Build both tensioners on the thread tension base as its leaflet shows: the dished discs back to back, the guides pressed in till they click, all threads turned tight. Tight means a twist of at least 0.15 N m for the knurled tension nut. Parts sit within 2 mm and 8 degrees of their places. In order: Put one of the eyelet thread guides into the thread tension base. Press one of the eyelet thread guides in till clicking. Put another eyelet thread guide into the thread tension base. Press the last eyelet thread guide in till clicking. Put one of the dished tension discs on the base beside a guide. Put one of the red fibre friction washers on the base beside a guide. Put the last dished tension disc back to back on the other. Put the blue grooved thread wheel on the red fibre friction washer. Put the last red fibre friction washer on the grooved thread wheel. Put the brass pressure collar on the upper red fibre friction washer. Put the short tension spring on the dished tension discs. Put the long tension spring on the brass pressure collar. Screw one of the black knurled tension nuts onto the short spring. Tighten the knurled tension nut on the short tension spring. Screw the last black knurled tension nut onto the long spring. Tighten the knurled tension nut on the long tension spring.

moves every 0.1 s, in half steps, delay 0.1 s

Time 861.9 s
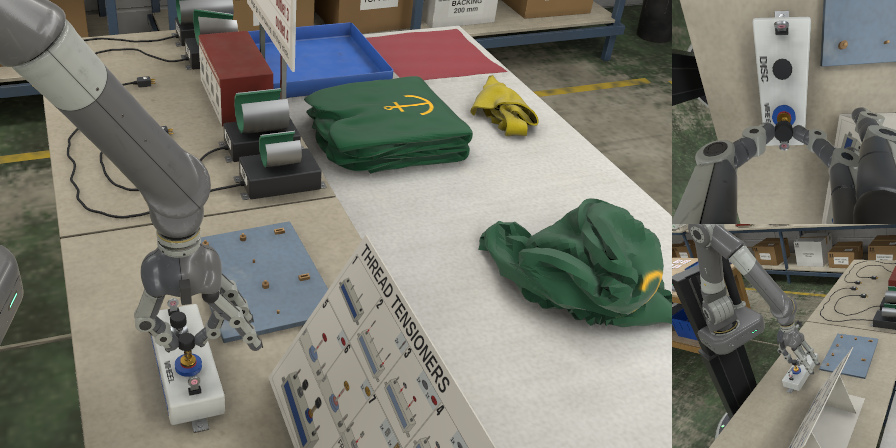C536 R452726480500600500599500517021t500476676i530597676m500521678r470601674e397579454

R500500500498600499500
R501500498498602499500
R500500500500602500500
R500500500500600500500
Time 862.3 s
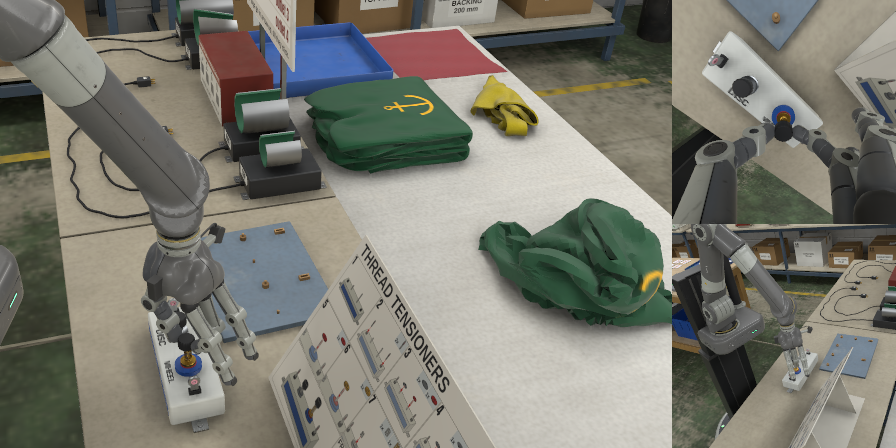C536 R452726480500600500582500442021t500476676i530597676m500521678r470601674e396579457

R501500498500594500500
R500500500501586498500i500499500
R500500500501560498500t500503499m500497499
R501500498500524500500t500499500i500501500m500501500
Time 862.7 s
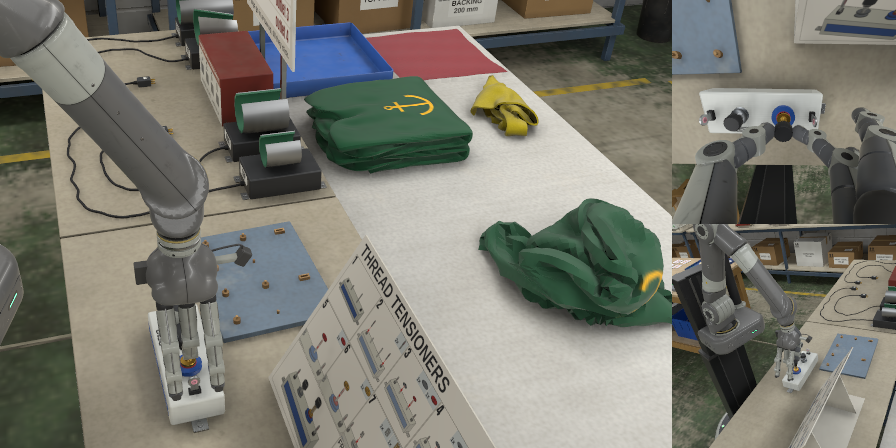C536 R452726480500600500522500402021t500476676i530597676m500521678r470601674e395578460

R500500500500482500500t500498500i500501500m500502500e503502490
R500500500498444499500t500497500m500503500
R501500498500418500500
R500500500500404500500m500501500
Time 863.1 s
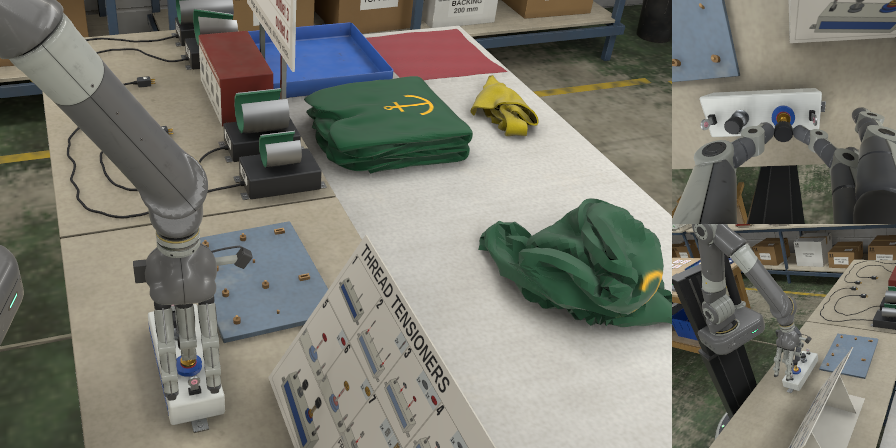C536 R452726479500600500531500405026t500474676i530597676m500523678r470600674e395579458

R500500500500400500500i500509495r500508495
R500500500500400500500i500516491m500501500r500514491
R500500500500400500500i500516490r500514491
R500500500499400502500i500513491r500513490
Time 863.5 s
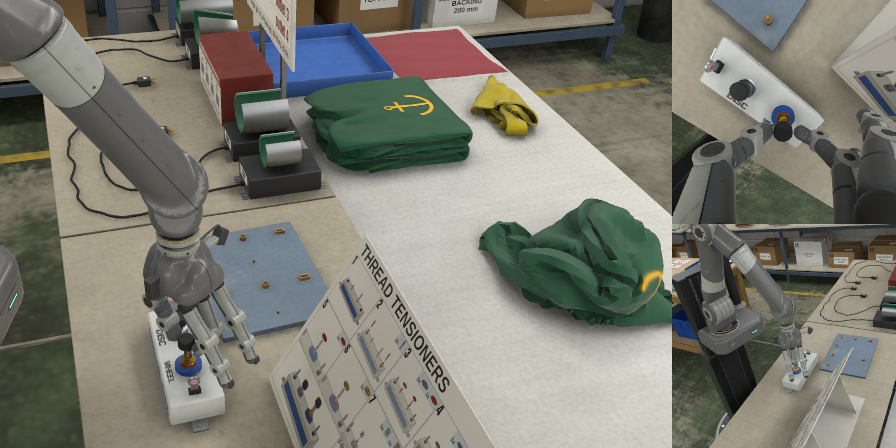C536 R452726480501600500588500453028t500473676i530605672m500524678r470607670e396579456

R500500500499398502500r500511491
R500500500500400500500i500507494r500509493
R500500500500398500500i500505496
R497500501500396500500i500505496r500502498
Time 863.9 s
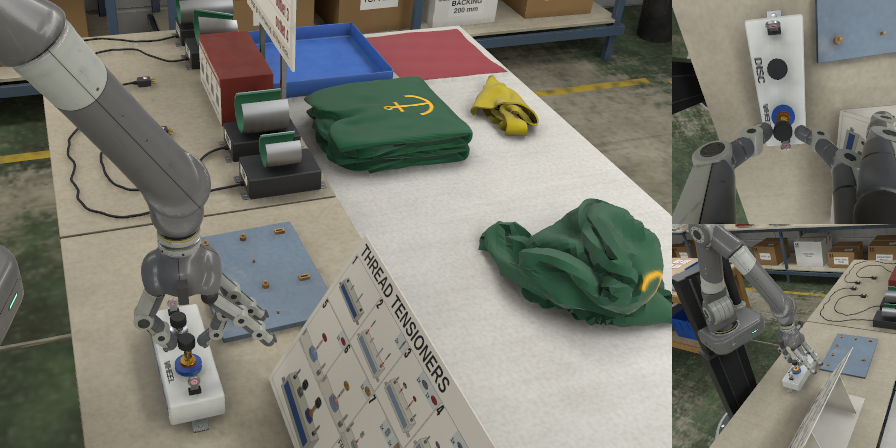C536 R452726480500600500596500529029t500473676i530616665m500525678r470623659e397579453

R500500500500396500500
R500500500500396500500i500505496r500503497
R500500500500394500500i500505495
R498500499499394502500e512504474
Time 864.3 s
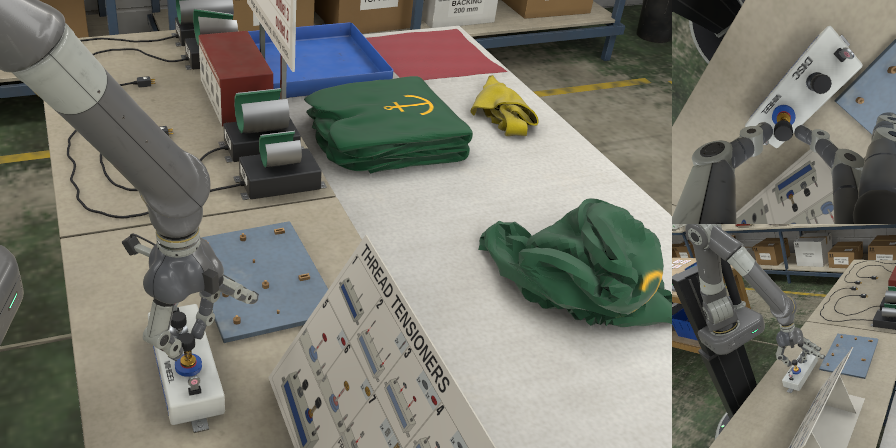C536 R452726480500600500545500589029t500473676i530620661m500525678r470621660e398579450

R498500499499394502500i500504496
R501500498500394500500i500503497
R500500500500394500500i500503497
R500500500500396500500
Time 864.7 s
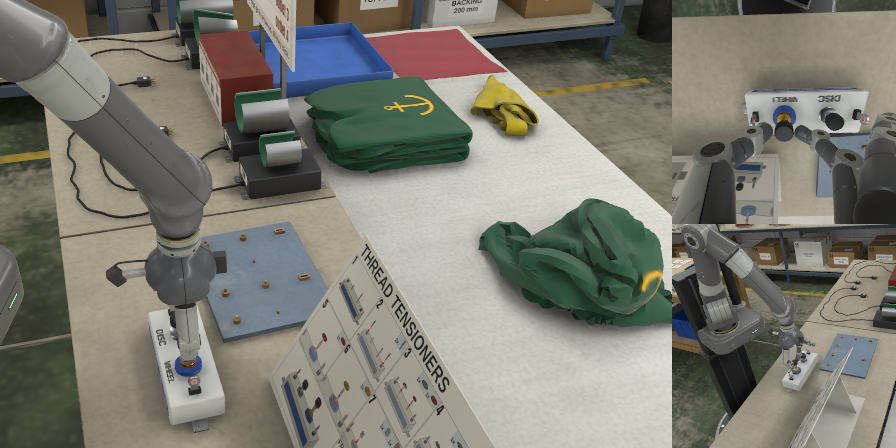C536 R452726480500600500464500593029t500473676i530620661m500525678r470622659e401580445

R500500500500396500500i500503497
R500500500500396500500i500503497
R500500500500398500500t500505500i500506495m500496500r500502498
R500500500500408500500
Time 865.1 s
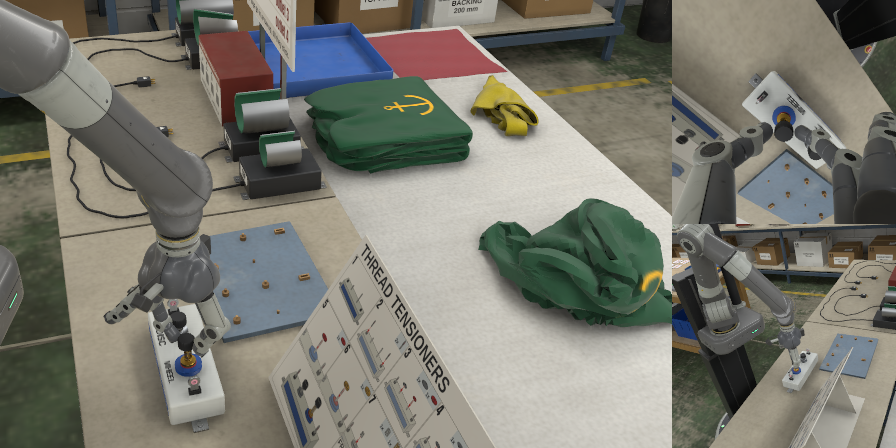C536 R452726480500600500407500538029t500473676i530618663m500525678r470622659e403582439

R500500500500426500500t500501500m500499500
R500500500500460500500t500503499i500502498m500496499r500501499
Rt500505498i500495504m500491497r500497502
R500500500i500492507m500492497r500493505
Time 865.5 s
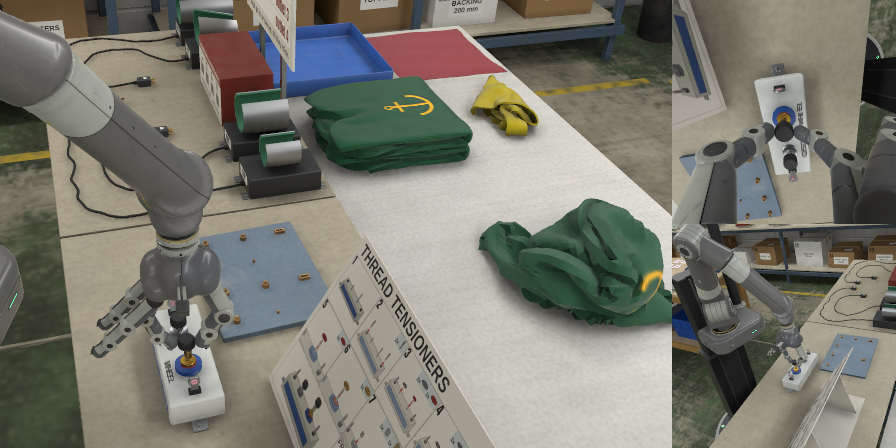C536 R452726480500600500401500485024t500475676i530624658m500523678r470621660e404583434

Rt500506498i500492506m500492497r500493506
Rt500509497i500492506m500487496
Rt500517494i500494505m500475490r500501499
R500500500500510500500t500524490i500492505m500465483r500499500
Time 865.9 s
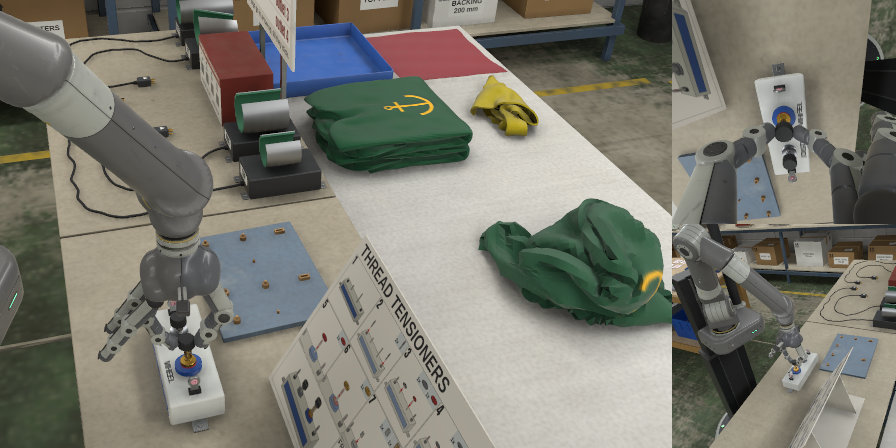C536 R452726480500600500401500485021t500477675i530614666m500521677r470611668e404583434

R500500500500540500500i500493505r500497502
R500500500500572500500i500494504m500465483r500493504
R500500500500594500500t500523490i500494503r500492505
R500500500500604500500i500498501
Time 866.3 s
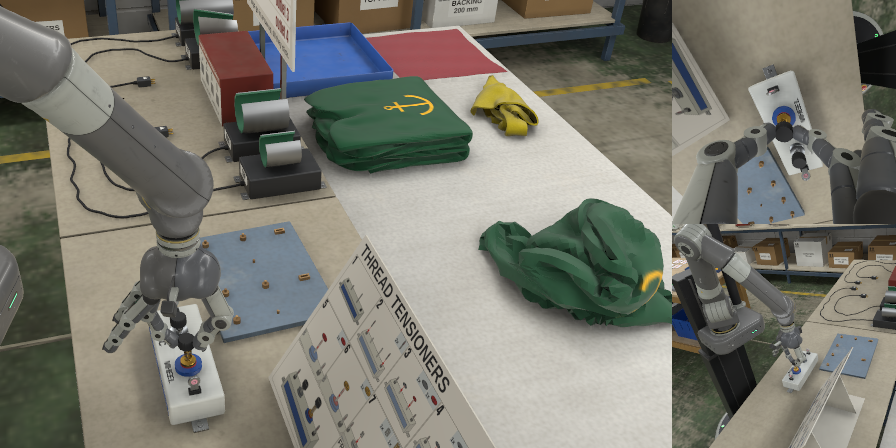C536 R452726480500600500401500515019t500478675i530607671m500520677r470608670e404582437

R500500500500606500500i500498501r500495503
R500500500500606500500i500496502
R502500501500604500500
R502500501500604500500
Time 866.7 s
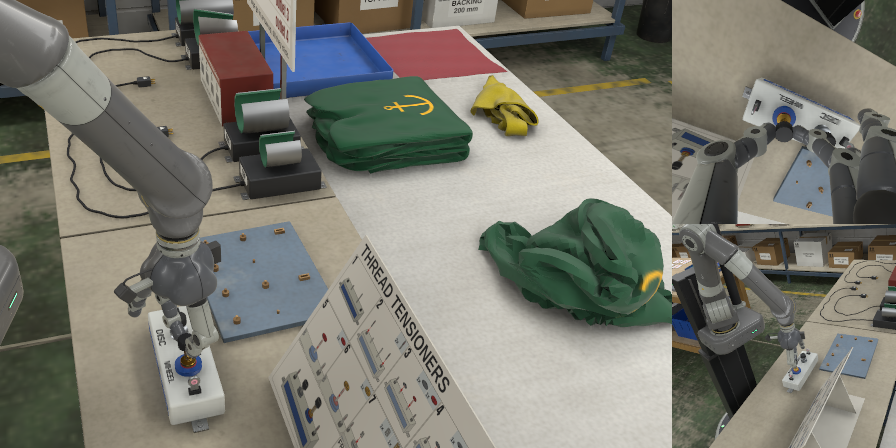C536 R452726480500600500443500582019t500478675i530602673m500520677r470601674e401581443

R502500501500606500500i500497501r500499500
R502500501498606499500
R502500501498606499500i500497501r500498500
R503500499500606500500i500497501r500497501
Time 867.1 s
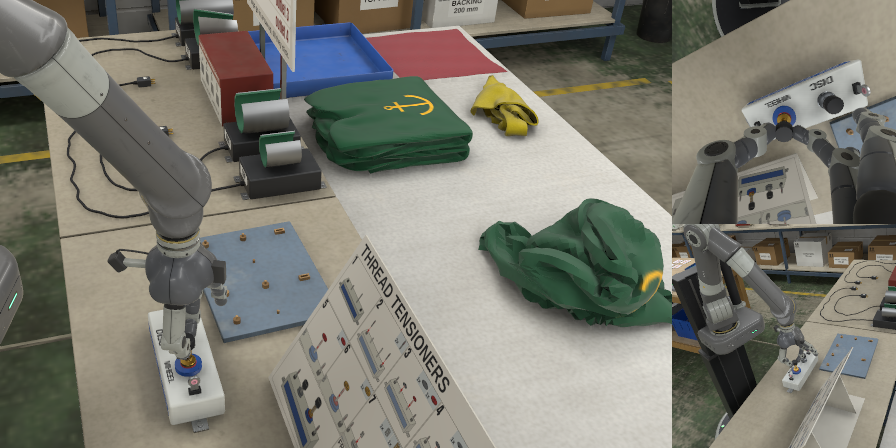C536 R452726480500600500521500598019t500478675i530597675m500520677r470600674e399580449

R503500499500606500500r500496502
R503500499500606500500
R503500499501604498500
R501500498501602498500
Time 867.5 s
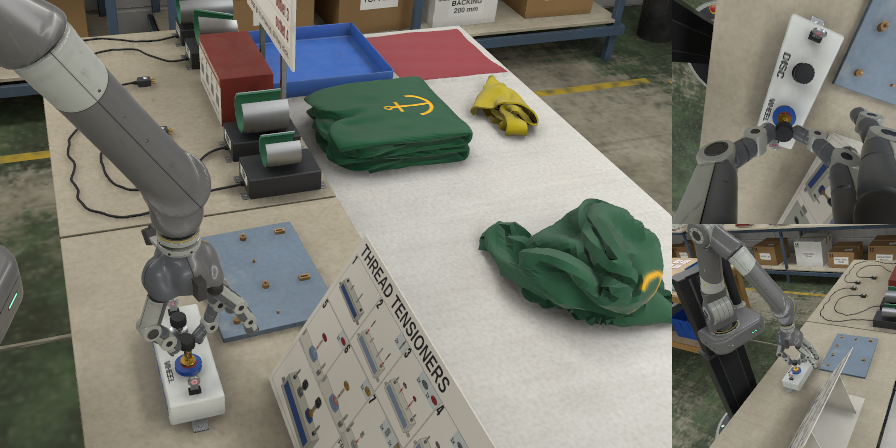C536 R452726480500600500586500551019t500478675i530595676m500520677r470596676e398579453

R501500498500600500500
R501500498499600502500
R501500498500602500500
R501500498500602500500
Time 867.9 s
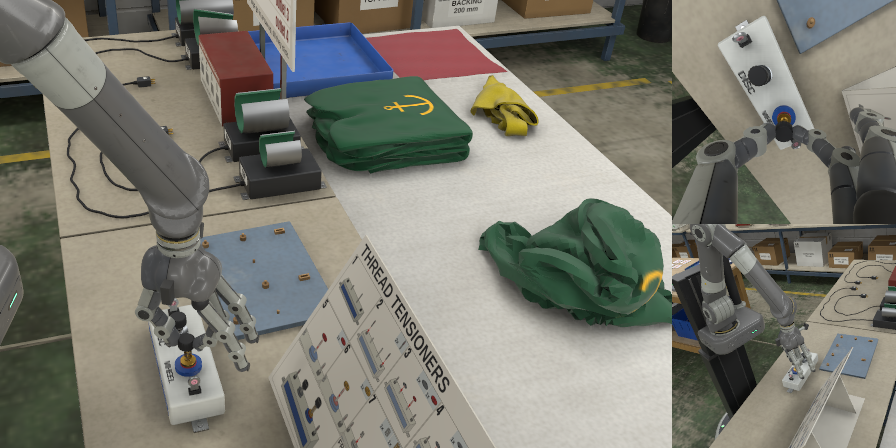C536 R452726480500600500597500475019t500478675i530595676m500520677r470595676e397579456

R501500498500602500500
R501500498500600500500
R499500497500600500500e497500505
R499500497500600500500
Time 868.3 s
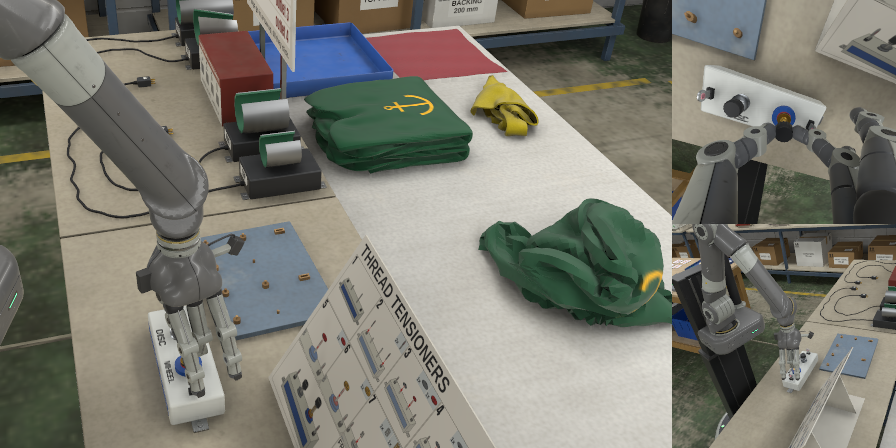C536 R452726480500600500550500413019t500478675i530595676m500520677r470595676e396579459

R499500497500594500500
R498500499500586500500
R500500500500578500500
R501500498500570500500
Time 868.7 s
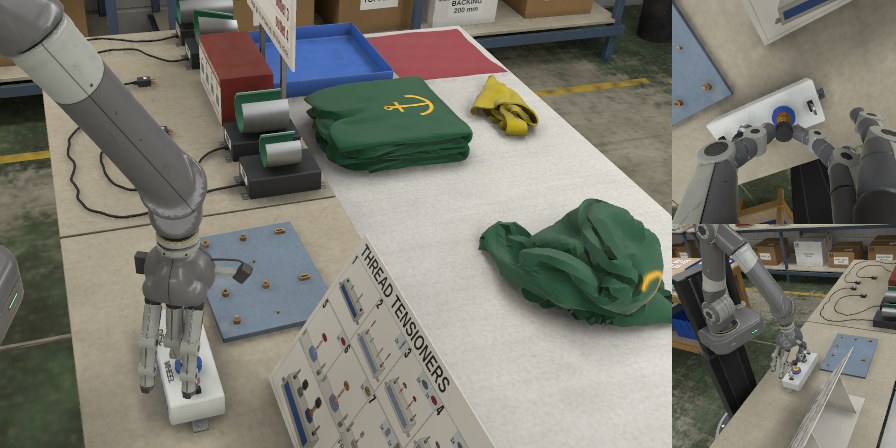C536 R452726480500600500480500402019t500478675i530595676m500520677r470595676e395578460

R500500500500560500500
R500500500500548500500
R501500498500530500500
R498500499500512500500
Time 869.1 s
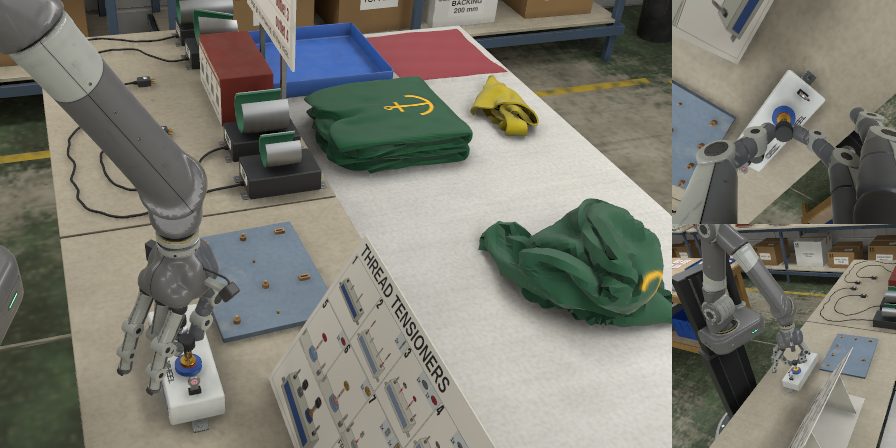C536 R452726480500600500438500422019t500478675i530595676m500520677r470595676e395579462

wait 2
Rt500516494m500477491
Rt500504499m500494499
Rt500499500m500501500
Rt500498500m500502500
Rt500497499m500503499
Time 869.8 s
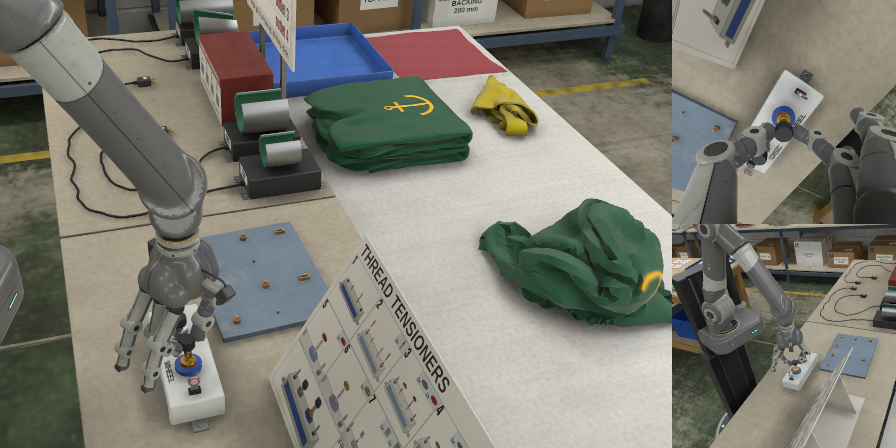C536 R452726480500600500434500425022t500476676i530595676m500521678r470595676e394578462

hold
hold
Rt500499500m500501500
Ri500509496r500508496
Ri500517491m500501501r500517491
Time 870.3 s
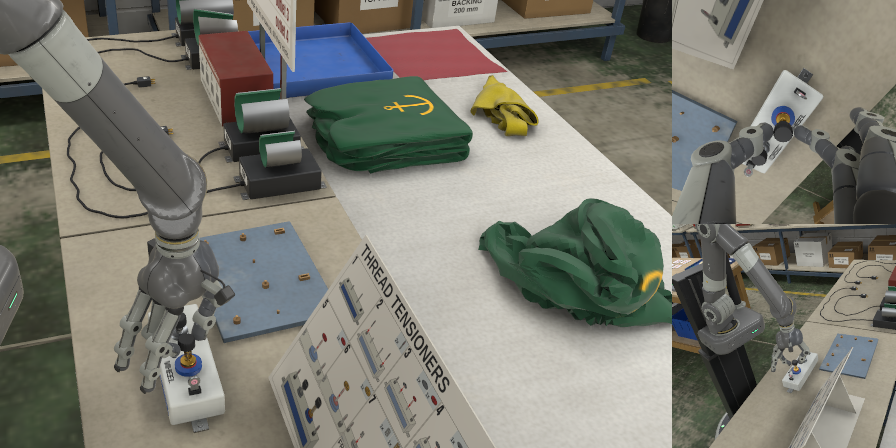C536 R452726480500600500434500425027t500473675i530595676m500524677r470595676e394579462

Rt500499501i500517490m500502501r500520487
Ri500516489r500518487
Ri500514489r500512491
R500496500i500511492r500509493
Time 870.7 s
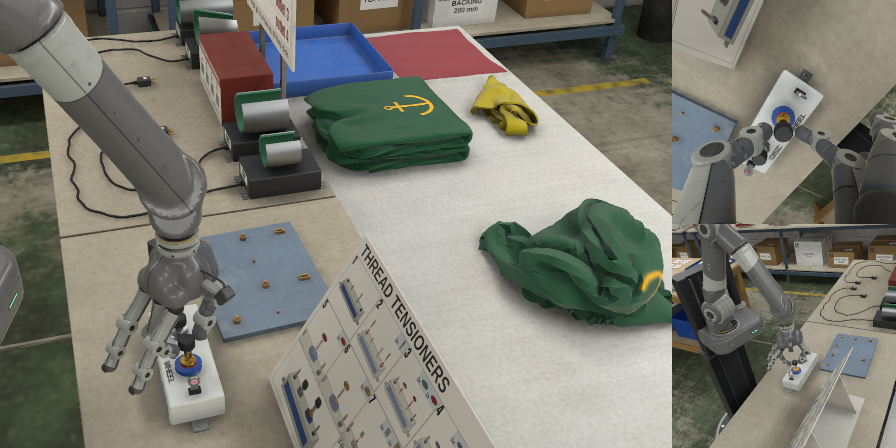C536 R452726480500600500434500425030t500472676i530615664m500525678r470617663e394579462

R500484500i500507495
R498470499r500502498
R495454497
R485442494r500503497
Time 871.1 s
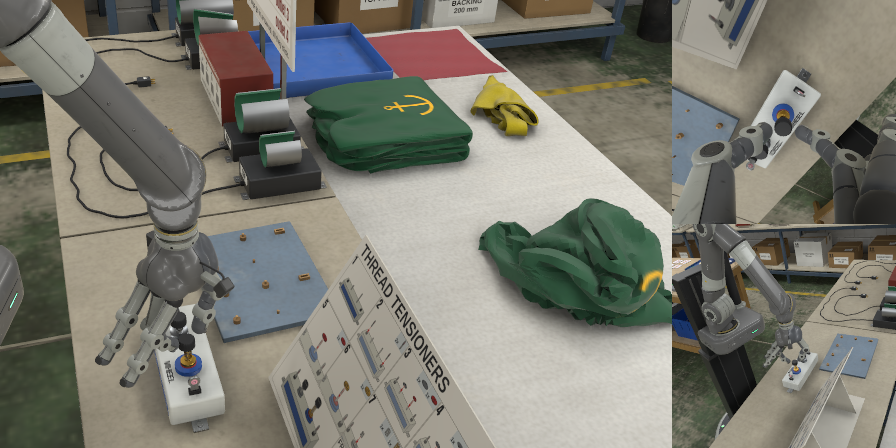C536 R451722479500600500434500425030t500472676i530624657m500526678r470622659e391577461

R462436486i500500499
R444438481r500504497
R442444480i500501499
R449452484r500502498
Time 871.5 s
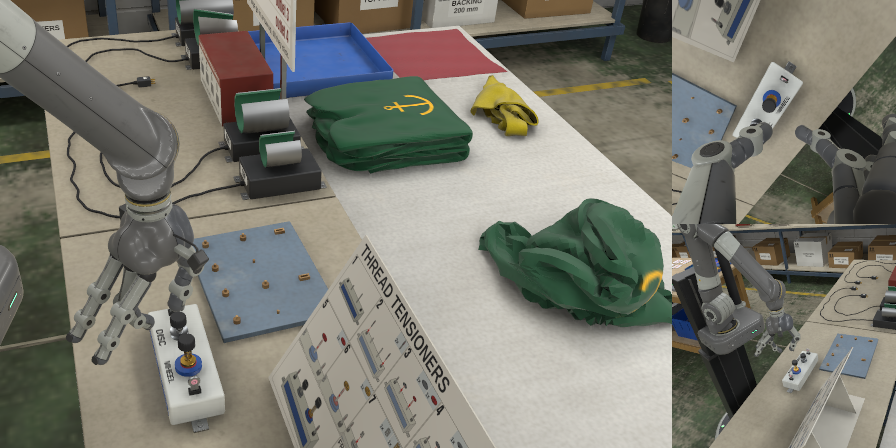C536 R442708476501600500434501425030t500472676i530624657m500526678r470623658e374574454

R464460487
R479468493
R490484497
hold
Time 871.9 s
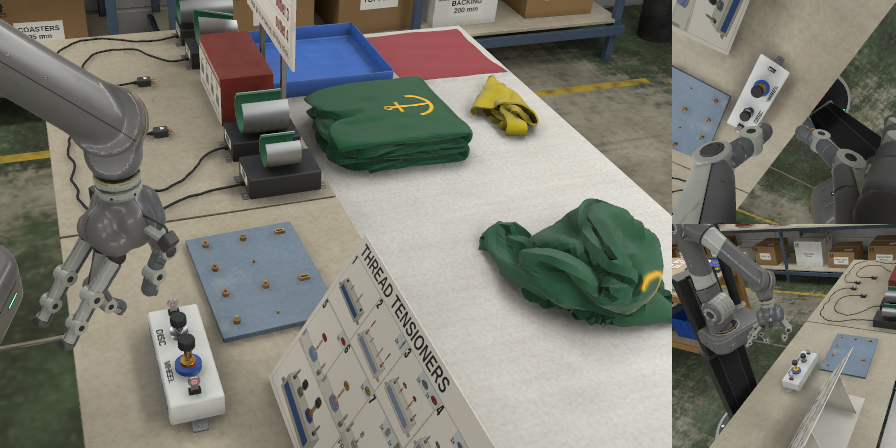C536 R435699474501600500434501425030t500472676i530625657m500526678r470625657e359574448

hold
hold
hold
hold
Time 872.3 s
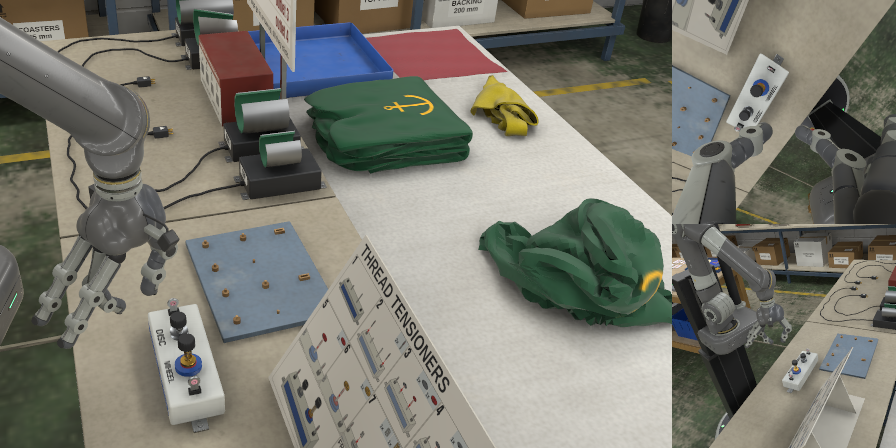C536 R435700474500600500434500425030t500472676i530625657m500526678r470625657e359574448

hold
hold
hold
hold
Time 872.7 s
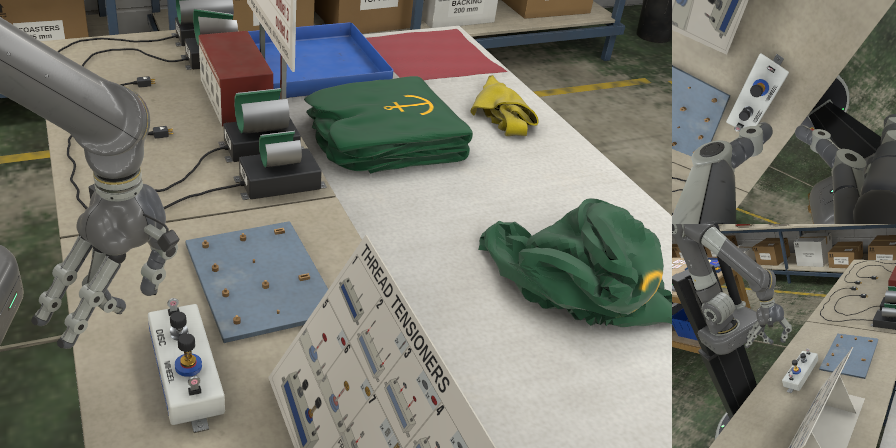C536 R435700474500600500434500425030t500472676i530625657m500526678r470625657e359574448

hold
hold
hold
hold
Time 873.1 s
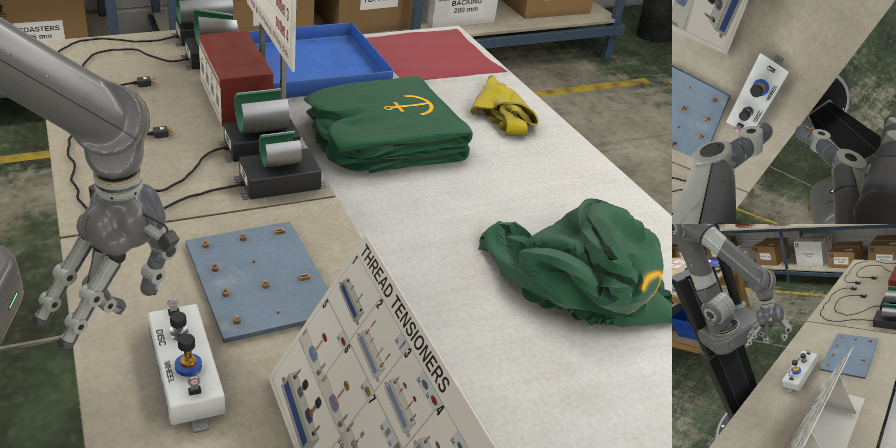C536 R435700474500600500434500425030t500472676i530625657m500526678r470625657e359574448

done
